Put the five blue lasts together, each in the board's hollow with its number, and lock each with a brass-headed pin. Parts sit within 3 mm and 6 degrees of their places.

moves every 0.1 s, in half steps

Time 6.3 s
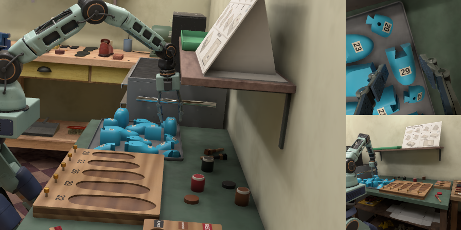C515 R507624702513599507599487498065e430516652

R505548504491500520500
R503532504491500518500
R502516501494500513500
R502510501497500505460
R500506500499500502460
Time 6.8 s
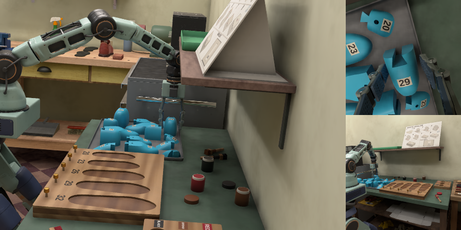C515 R507630703501600501600499499063e437530657

R500504500500500500460
R500502500500500500460
R500502500500500500490
R500502500500500500490
R500502500500500500490
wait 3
R500494500503500495500
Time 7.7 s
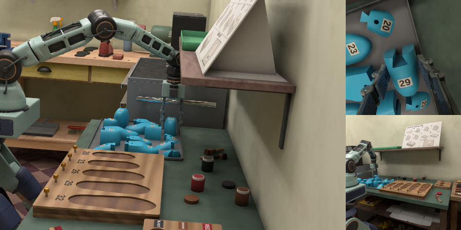C515 R507631703501600501600499499054e437530657

R498484499505500489500
R495464496509502482500
R493444488511504476500
R486426465509508482500
R480420444504514491500
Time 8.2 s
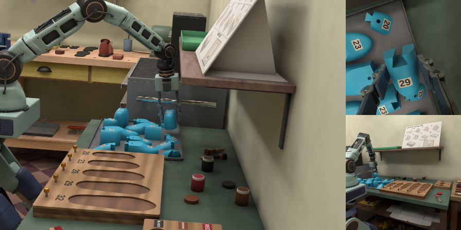C515 R505620699517598508598484495054e427513650

R474430419503522499500
R467446401500528504500
R464462388501532507500
R464476384501532507500
R464488384499532506500
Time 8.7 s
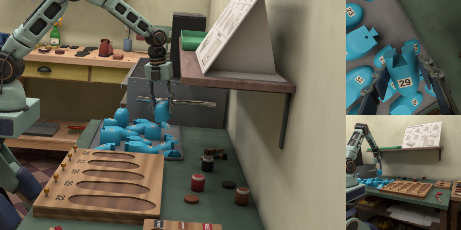C515 R497607672517598506594486470054e413497638

R462496383499532506500
R462502383499534506500
R463506381500534504500
R463508385500532504500
R464508384499532506500
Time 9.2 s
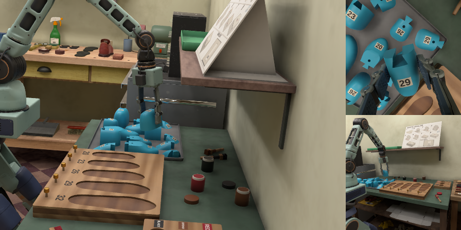C515 R487608640514599502581490442054e404491629

R464510384499532506500
R464510384500532504500
R463510385500532504500
R462510383500532504500
R464510384500532504500
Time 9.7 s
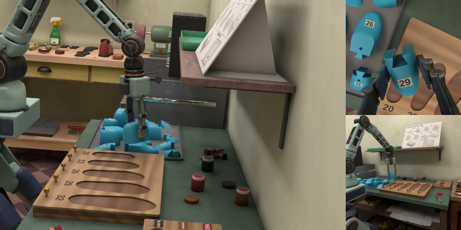C515 R477611608509600499559494420054e400490620

R463510385500532504500
R463512385500534504500
R464512384500534504500
R464512384500532504500
R463512385501532503500
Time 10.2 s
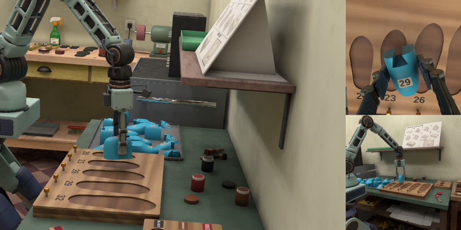C515 R467614576505600499532497405054e401493610

R464512384501532503500
R464514388501530503500
R467516396501528503500
R474514415501524503500
R482512441499516502500
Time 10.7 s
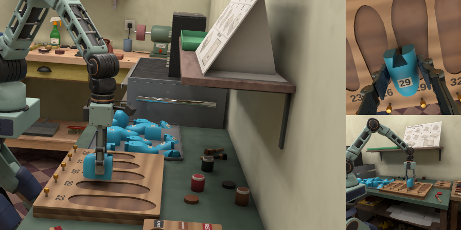C515 R458619546502600500505500400054e404500597

R489512466499510502500
R495506487
R499500497
R500498500
hold
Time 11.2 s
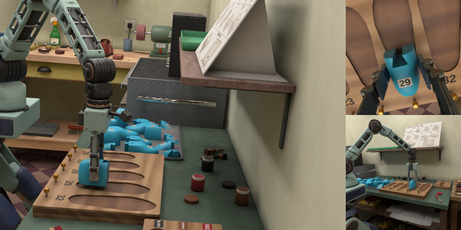C515 R457621542501600500500500400054e405502594

R500500500
R500506500
R500514500
R499516502
R497510501
